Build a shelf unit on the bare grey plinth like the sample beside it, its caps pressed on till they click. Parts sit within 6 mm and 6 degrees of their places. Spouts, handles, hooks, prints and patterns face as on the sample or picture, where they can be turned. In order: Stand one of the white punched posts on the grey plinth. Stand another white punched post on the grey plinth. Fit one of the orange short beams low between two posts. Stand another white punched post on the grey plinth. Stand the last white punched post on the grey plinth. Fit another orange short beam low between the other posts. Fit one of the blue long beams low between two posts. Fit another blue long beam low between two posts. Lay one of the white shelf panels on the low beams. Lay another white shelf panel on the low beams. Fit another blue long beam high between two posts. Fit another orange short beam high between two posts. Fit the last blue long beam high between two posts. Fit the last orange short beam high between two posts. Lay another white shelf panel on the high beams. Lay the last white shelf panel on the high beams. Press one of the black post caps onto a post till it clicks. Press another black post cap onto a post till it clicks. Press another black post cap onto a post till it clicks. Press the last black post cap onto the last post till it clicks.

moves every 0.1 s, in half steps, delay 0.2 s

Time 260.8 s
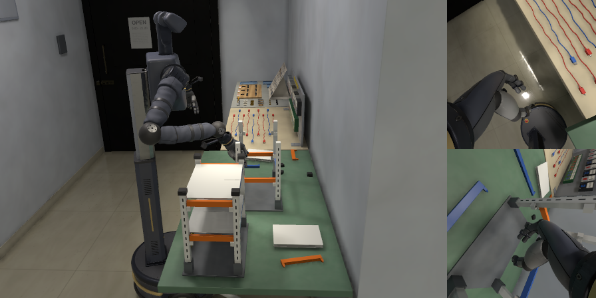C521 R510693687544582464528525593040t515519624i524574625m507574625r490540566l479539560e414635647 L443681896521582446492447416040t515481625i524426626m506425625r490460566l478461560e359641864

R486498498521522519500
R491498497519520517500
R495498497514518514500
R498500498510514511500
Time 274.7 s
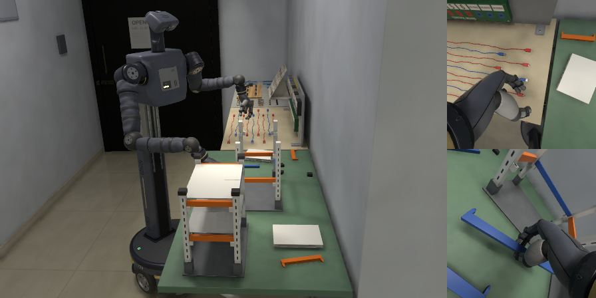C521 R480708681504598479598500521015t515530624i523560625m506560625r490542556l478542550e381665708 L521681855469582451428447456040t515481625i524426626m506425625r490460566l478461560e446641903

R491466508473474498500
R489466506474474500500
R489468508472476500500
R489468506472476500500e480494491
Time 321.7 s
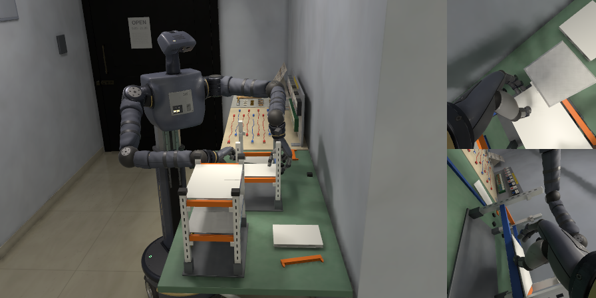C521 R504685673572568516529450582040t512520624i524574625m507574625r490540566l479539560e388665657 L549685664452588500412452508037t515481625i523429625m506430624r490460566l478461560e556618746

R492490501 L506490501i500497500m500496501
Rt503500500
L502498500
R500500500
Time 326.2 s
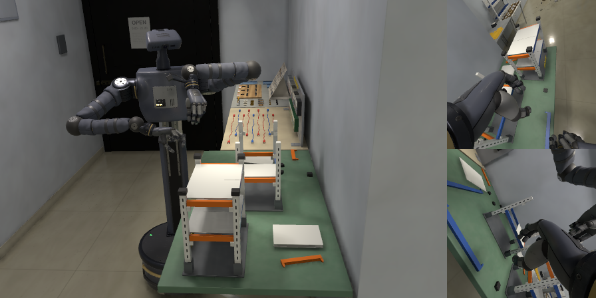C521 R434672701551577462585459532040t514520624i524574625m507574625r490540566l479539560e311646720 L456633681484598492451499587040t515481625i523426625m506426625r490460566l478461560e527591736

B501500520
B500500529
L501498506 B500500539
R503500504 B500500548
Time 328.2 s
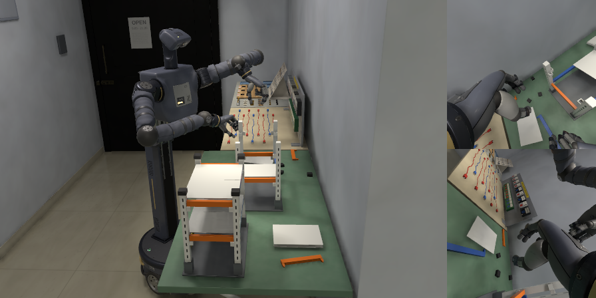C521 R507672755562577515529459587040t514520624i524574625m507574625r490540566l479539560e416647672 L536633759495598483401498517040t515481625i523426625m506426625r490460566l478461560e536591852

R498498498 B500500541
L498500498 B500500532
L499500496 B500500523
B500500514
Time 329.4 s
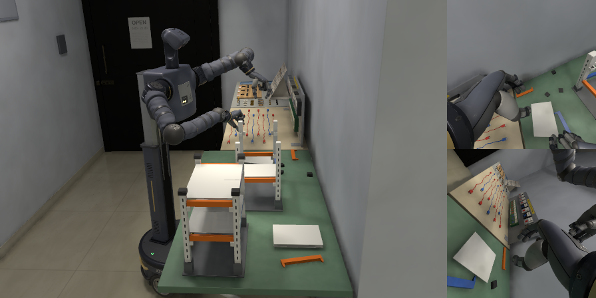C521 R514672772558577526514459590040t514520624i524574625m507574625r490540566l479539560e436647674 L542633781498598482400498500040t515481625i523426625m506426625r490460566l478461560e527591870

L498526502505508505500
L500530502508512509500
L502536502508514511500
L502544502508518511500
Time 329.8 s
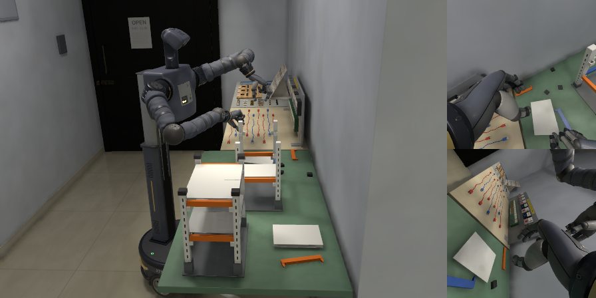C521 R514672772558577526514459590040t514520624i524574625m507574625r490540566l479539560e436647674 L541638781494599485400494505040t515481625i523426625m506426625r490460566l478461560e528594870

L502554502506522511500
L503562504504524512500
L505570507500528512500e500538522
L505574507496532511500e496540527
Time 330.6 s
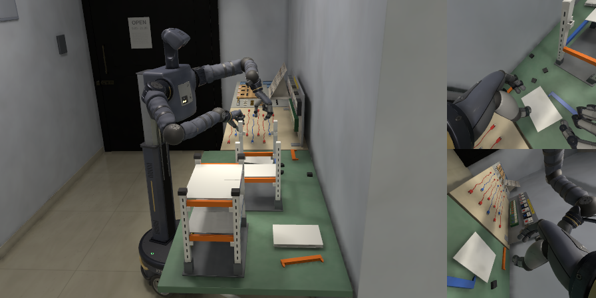C521 R514672772558577526514459590040t514520624i524574625m507574625r490540566l479539560e436646674 L542665783474596493413480544040t515481625i523426625m506426625r490460566l478461560e528609879

R500500500501502504500 L503548506482532503500
R502500500499506506500 L505544505480532501500
R506502501498512512500 L505540505480530499500
R508504501497516517500 L503538506479530497500
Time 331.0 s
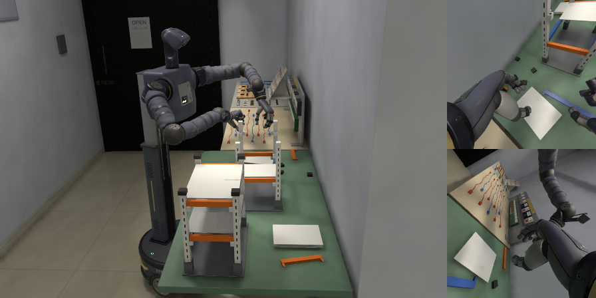C521 R514672772556579524518460590040t514520624i524574625m507574625r490540566l479539560e436647675 L543677784469594487429486569040t515481625i523426625m506426625r490460566l478461560e525617886

R516508499497520521500 L501536506477530496500
R520512499498524523500 L501534506475528494500
R524516496498528523500 L501532508474526492500
R526516496497530521500 L503532508472524490500
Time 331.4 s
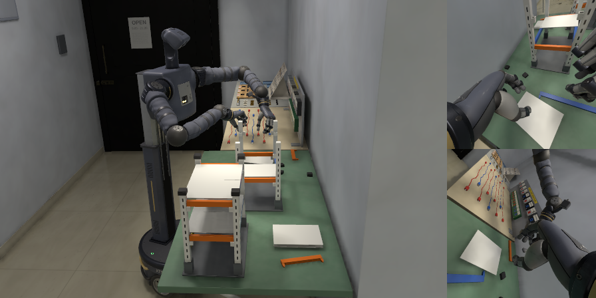C521 R517675771546588514538466586040t514520624i524574625m507574625r490540566l479539560e441650678 L543684785468592478445502584040t515481625i523426625m506426625r490460566l478461560e522623891

R526516498499532518500 L502530510472522488500
R524516498501532518500 L502530510471520486500
R522516497501534516500 L502528512471518484500
R522516497500534514500 L500528514471516482500
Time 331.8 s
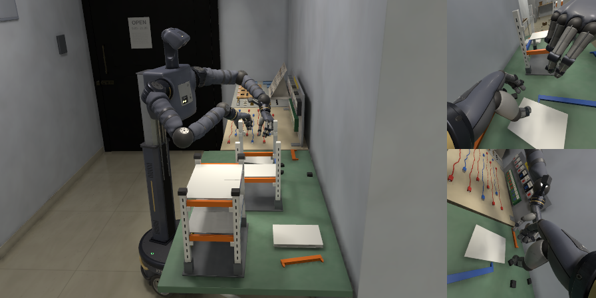C521 R522678770536593505559473576040t514520624i524574625m507574625r490540566l479539560e446655684 L544690786471589465458521588040t515481625i523426625m506426625r490460566l478461560e518632895

R522514497502534510500 L498526514470510478500
R522516497502536510500 L499528516470506476500
R520518497503536508500 L499528520474502474500
R520520497505536505500 L500530524479498471500
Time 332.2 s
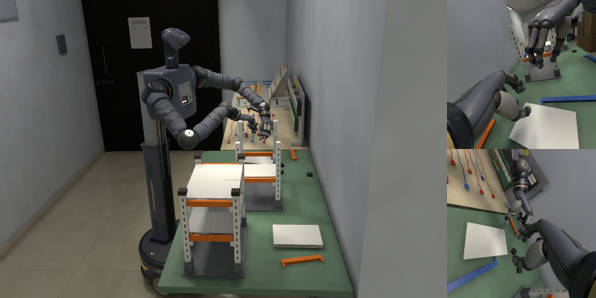C521 R526682769527596498579479557040t514520624i524574625m507574625r490540566l479539560e450660691 L544696789480583448470545584040t515481625i523426625m506426625r490460566l478461560e510645899

R518526497505536505500 L499532529489494467500e445548523
R517532495505536503500 L497536529499490468500e447540521
R517540495504536501500 L497536529508492472500e458524519
R518548497506534499500 L499536529513494478500e472512513
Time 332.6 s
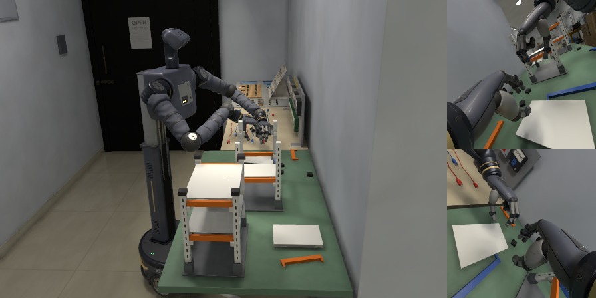C521 R531689768522597495593480530040t514520624i524574625m507574625r490540566l479539560e452666698 L545703795504581441480559579040t515481625i523426625m506426625r490460566l478461560e498655904

R520556497508534499500 L501540530
R519560495508536497500 L502544528503500495500
R518560497507536495500e488534538 L501536518
R514558498507534495500e490532538 L499522508
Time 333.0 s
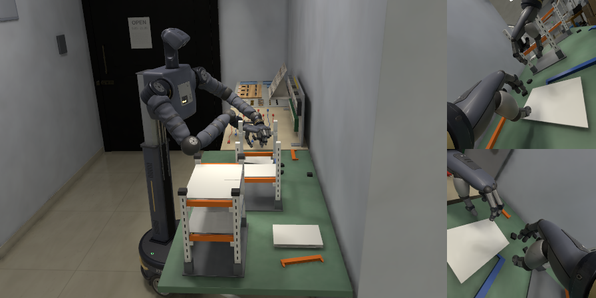C521 R534699767522597495597479506040t514520624i524574625m507574625r490540566l479539560e450674706 L546711801511583445483556581040t515481625i523426625m506426625r490460566l478461560e492659905

R510548496507532493500e490530536 L500510502
R508540497505526493500
R506536497503518495500
R504534499502510498500
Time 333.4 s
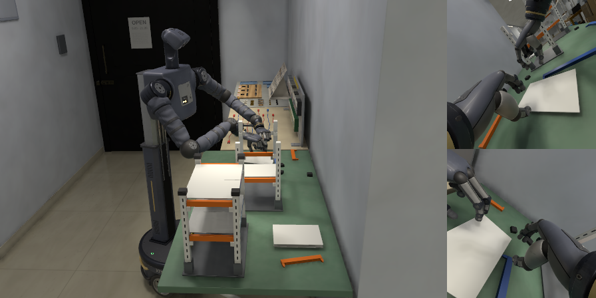C521 R537710767525597494595475482040t514520624i524574625m507574625r490540566l479539560e448680714 L546714802511583445483556581040t515481625i523426625m506426625r490460566l478461560e491660905

R502526500
R502518500
hold
hold
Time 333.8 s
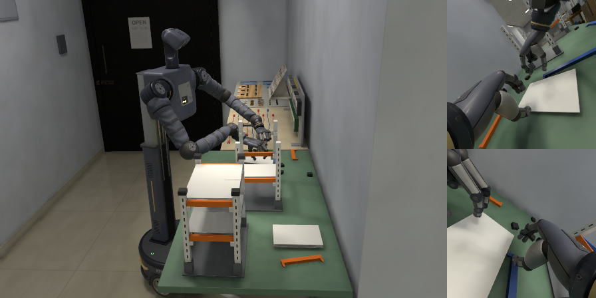C521 R538716767525597494594474478040t514520624i524574625m507574625r490540566l479539560e446682716 L546714802511583445483556581040t515481625i523426625m506426625r490460566l478461560e491660905

hold
R498506500 L498506500
R498514498 L498514498500498500500
R498524500 L500524498
R500528500 L500528498
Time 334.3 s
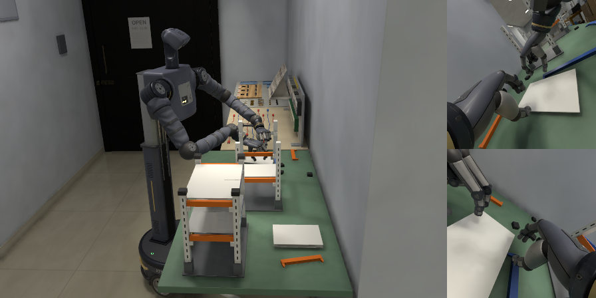C521 R538717767525597494594474478040t514520624i524574625m507574625r490540566l479539560e445683716 L545715802511583445483556581040t515481625i523426625m506426625r490460566l478461560e491661904

R500524502 L500522498
R500516502 L500514500
R501508504 L497508496
R501504508 L497504492
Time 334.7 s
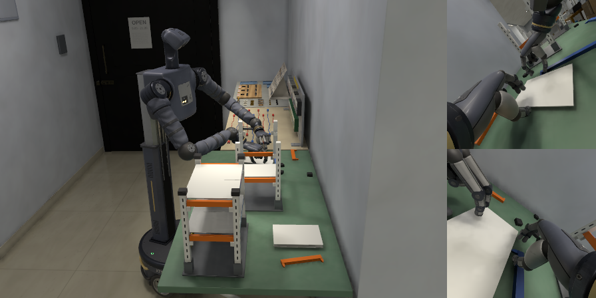C521 R538722767525597494594474478040t514520624i524574625m507574625r490540566l479539560e444684718 L546720802512583445483556581040t515481625i523426625m506426625r490460566l478461560e489665902

R502502510 L498502490
R504500510 L498500490
R503500508t501499500 L497500492
R501500506502498500500 L497500494
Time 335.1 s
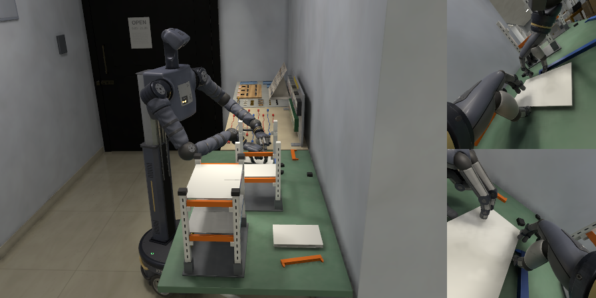C521 R538723768525597494594474478040t514520624i524574625m507574625r490540566l479539560e445684719 L545721800512583445483556581040t515481625i523426625m506426625r490460566l478461560e490666902

R500500502506498499500 L497500496496500503500
R500498500510500496500t504500501e494498489 L500498498490500504500
R498498500514500496500t505500501 L500498500486500504500t502497499
R498498498517500495500 L500498502483500505500
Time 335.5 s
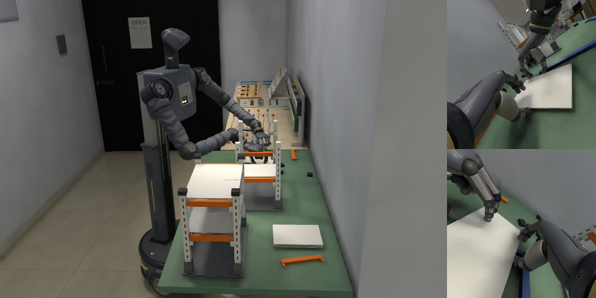C521 R539723769526597496594474478041t512519624i524574625m507574625r490540566l479539560e445684718 L545721800511582444482557580042t513483625i523426625m506426625r490460566l478461560e489667901

R500496498519500495500t506501500 L500494502481500505500t503496499
R500494498519500493500 L501492504481500507500t503495500e475528486
R498488498519500493500t506501500 L501490504483500507500t503494500e477526485
R498486498517502493500t506501500 L499488504485500505500t504493500e480522487
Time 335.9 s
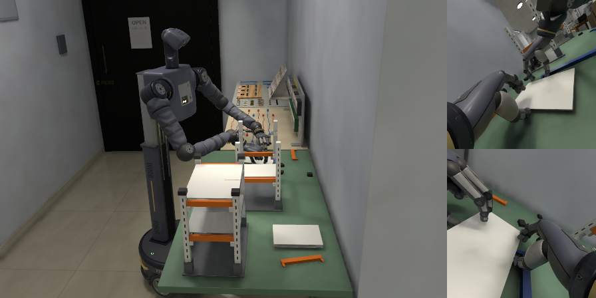C521 R539723768529595508593474475041t513519625i524574625m507574625r490540566l479539560e441685715 L545720800508575435480566573043t513484624i523426625m506426625r490460566l478461560e484672898

R500488500 L498490502488500502500
R500494502504500499500t506501500 Lt504493500
R501496504
Rt507502500
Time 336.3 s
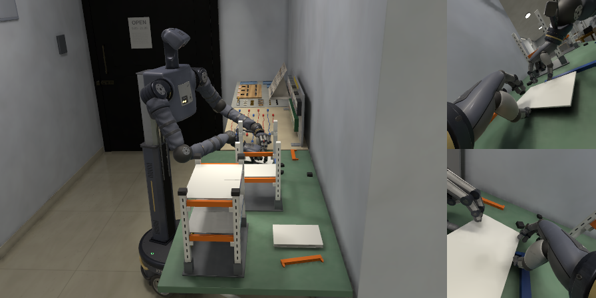C521 R538721768532593516592473472041t514519624i524574625m507574625r490540566l479539560e439685713 L545718801506569428478571567041t514482624i523426625m506426625r490460566l478461560e481675897

hold
hold
Lt504494499
Rt507502500
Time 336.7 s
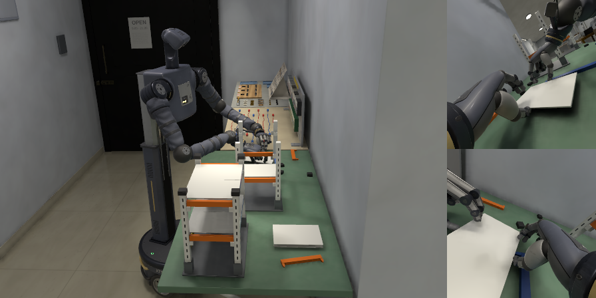C521 R538721768532593516592473473041t514519624i524574625m507574625r490540566l479539560e439685713 L545718801506569428478571567040t514481625i523426625m506426625r490460566l478461560e481675897

Rt508502500 L499498496t505494499
R501494504 L499494496
R500488502 L497488494e493504497
R500480502 L497482492t504494500e492506499
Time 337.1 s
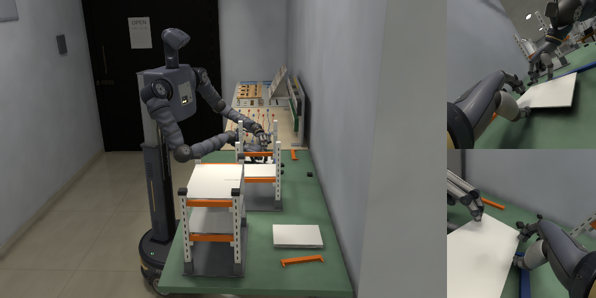C521 R538721768532593516592473473041t514519624i524574625m507574625r490540566l479539560e439685713 L545717801506569428478571567040t515481624i523426625m506426625r490460566l478461560e482675897

R502466498 L496470490e497498505
R503450493 L497454484
R504434485 L500438478
R503424479e516478473 L501426471
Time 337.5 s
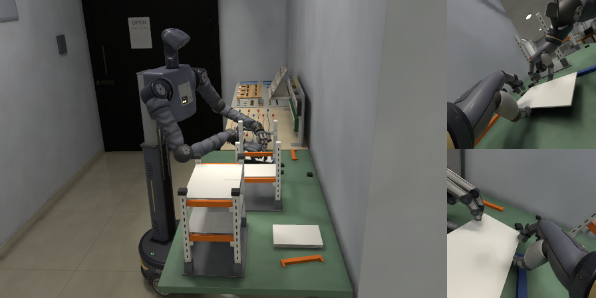C521 R538714766532593516592473473040t514519624i524574625m507574625r490540566l479539560e440683711 L545711800506569428478571567040t515481625i523426625m506426625r490460566l478461560e481674898

R504420475t508502499e517472469 L501420465t504493499
R504422473e518472471 L500422464
R504426475e516474475 L501426465
R504430475e517474477 L501432467
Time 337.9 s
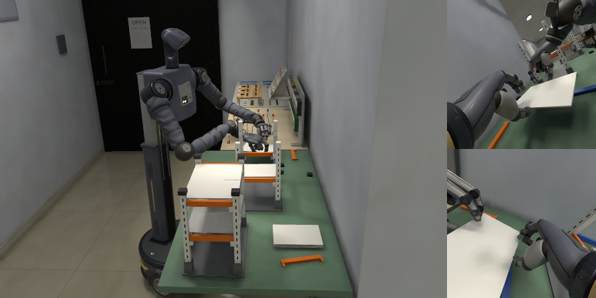C521 R539699760532593516592473473040t515520624i524574625m507574625r490540566l479539560e443678705 L546695794506569428478571567040t515481624i523426625m506426625r490460566l478461560e487667901

R504432477t508501500e515474479 L501434467
R504436477t508501501e515474479 L501438467
R502440477 L501440467t505493499
R502442477502502500500 L501444469
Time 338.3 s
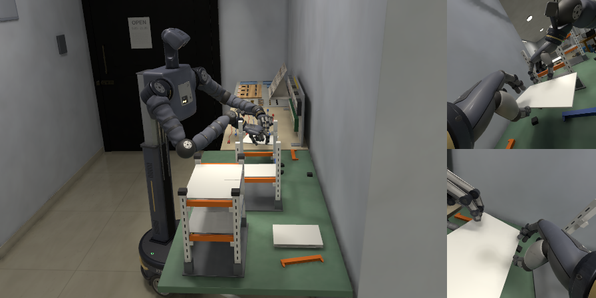C521 R540685754532593516592473473040t515519624i524574625m507574625r490540566l479539560e446672700 L547682788506569428478571567040t515481624i523426625m506426625r490460566l478461560e495660902

R503444479 L501446471498502502500
R503448481 L500450472
R503450481 L500452472
R503454483 L500454474
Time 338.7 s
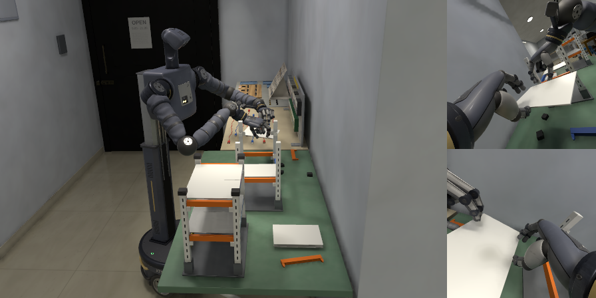C521 R540675750532593516592473472040t515519625i524574625m507574625r490540566l479539560e448667696 L548672783505569428478571567039t515480624i523426625m506426625r490460566l478461560e502654901

R503454483502502498500 L500454474e529468491
R503456483 L500458474t504494500e529468489
R503456483 L500460474
R501460484 L500462474
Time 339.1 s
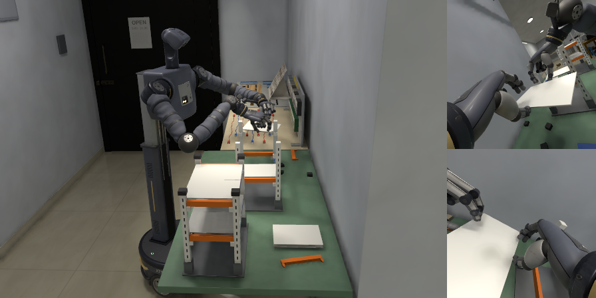C521 R541665744533593516592473471040t515519625i524574625m507574625r490540566l479539560e450663693 L549661777505569428478571567040t515481624i523426625m506426625r490460566l478461560e508647899

R501460484 L500460476
R501462484 L498462474498502500500t505492499
R501462484e510476488 L498464474
R501464484e508474487 L498466474
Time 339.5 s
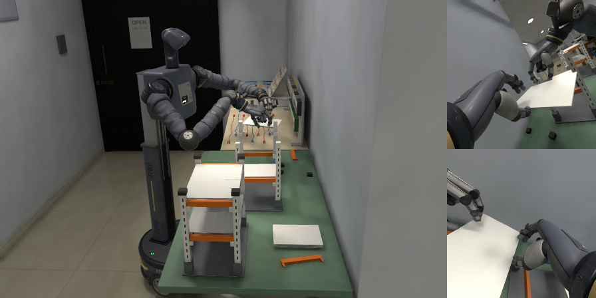C521 R541658740533593516592473471040t515519625i524574625m507574625r490540566l479539560e451659691 L549654774505569428479571567040t515481625i523426625m506426625r490460566l478461560e513642897

R501464484 L498466474
R501466484502502500500t509501499 L498466474
R501466484 L498468474
R501468484 L498468472
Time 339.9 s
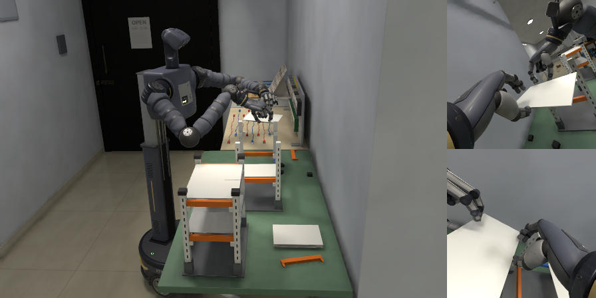C521 R542650735533593516592473471040t515519624i524574625m507574625r490540566l479539560e452654688 L550647768505569428479571567040t515481624i523426625m506426625r490460566l478461560e517637894

R501470482 L498470472
R501472482t509501500 L498472472e520466483
R501474482500500500500 L498474472e519468481
R501474482 L498476472e517472481
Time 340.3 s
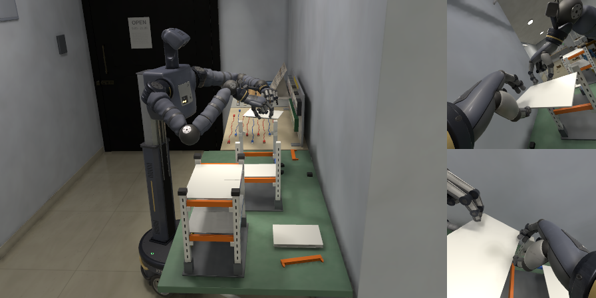C521 R542644731533593516592473471041t515519624i524574625m507574625r490540566l479539560e452651686 L550641764505569428479571567040t515481624i523426625m506426625r490460566l478461560e521631890

R501476482t509502501 L498480472498498500500e517476477
R501480480502498500500 L496480472e515474479
R501482480 L496480472498498500500e515476477
R499480480 L495480470t505492499
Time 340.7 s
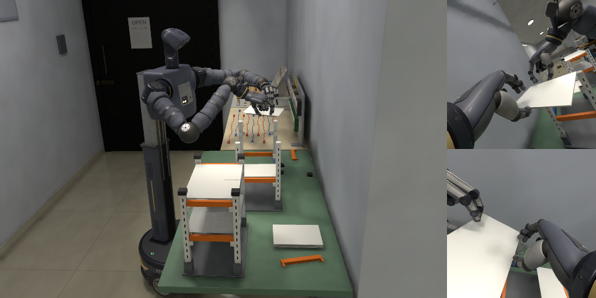C521 R542640726532593515592473471041t515519624i524574625m507574625r490540566l479539560e451648684 L550637759505569428479571567040t515481624i523426625m506426625r490460566l478461560e524625886

R499482480502498498500 L495484468498498500500
R500484478 L493486469
R500486474500498500500 L492488465498498500500
R498488472500498500500 L492488463498496500500
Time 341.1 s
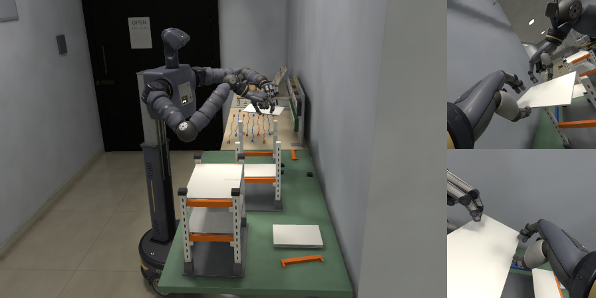C521 R542636720532593516592473473040t515519625i524574625m507574625r490540566l479539560e449646682 L549633753506569428478571567040t515481624i523426625m506426625r490460566l478461560e527624881

R498490472502496500500t509502499 L492488463
R497490470 L492488461498496500500
R497490468502498498500 L489490459498496500500
R495494466502496500500t509501500 L487494458498496502500
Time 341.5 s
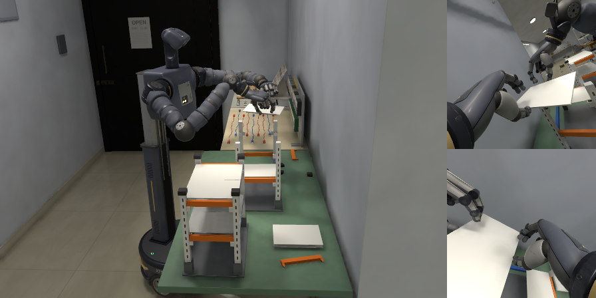C521 R542634713531593517593473475040t515520624i524574625m507574625r490540566l479539560e446644679 L548631746508569428477571566040t515481624i523426625m506426625r490460566l478461560e529629874

R494496464502496500500 L487496456498494500500
R494496464500496500500 L487498456498494500500
R494498462500496500500t509501500 L486498454498496500500
R493498459502496498500 L484498450498496500500
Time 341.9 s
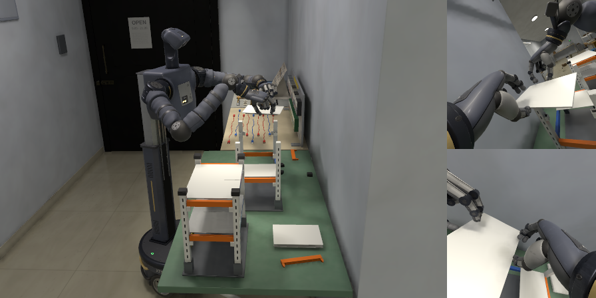C521 R541633704531593518594473478040t515519624i524574625m507574625r490540566l479539560e442644676 L546630738510569429474571566040t515481624i523426625m506426625r490460566l478461560e530635865

R493502457502496498500 L483500446498494500500
R493504455502494500500 L481504444498494500500e500526439
R493504455502494500500 L481506444498494500500
R493508455500494500500 L481508446498494500500
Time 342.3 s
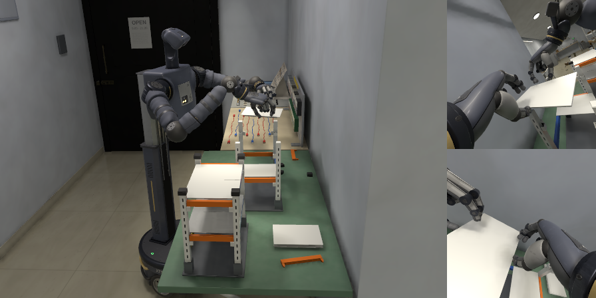C521 R539634694531593519594473481040t515519624i524574625m507574625r490540566l479539560e438644674 L543631728513570429472571565040t515481624i523426625m506426625r490460566l478461560e531640853

R493512457500494500500 L482512448498494500500
R494518461502494500500 L482518450498492500500
R494524464502494500500 L483522454498492500500
R495528466500494498500 L483528458498494500500
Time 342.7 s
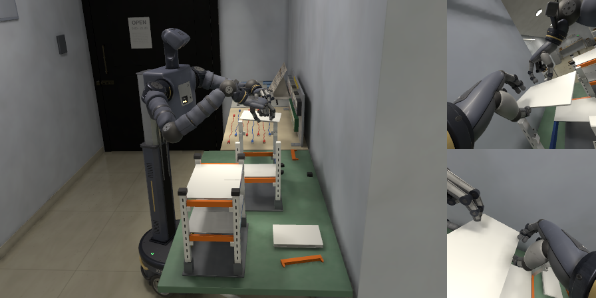C521 R537636684529593521595473486040t515519624i524574625m507574625r490540566l479539560e434644672 L540633718516570430469571563040t515481624i523426625m506426625r490460566l478461560e529645842

R496534472500494500500 L484534464498494500500
R497542482502494500500 L485544470498492500500
R498550490502494500500 L486552478498492500500
R499558496502494500500 L488558486498494500500
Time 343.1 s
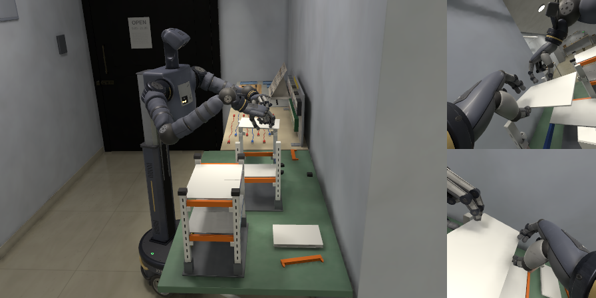C521 R536643676528593522596473491040t515519624i524574625m507574625r490540566l479539560e431646672 L537640710519570431466571562040t515481624i523426625m506426625r490460566l478461560e525653834

R500566502 L489566494498494500500e469550497
R500572512500498500500 L492574501
R501578518500498500500t508501501 L495580507498498500500
R501584520 L497584509
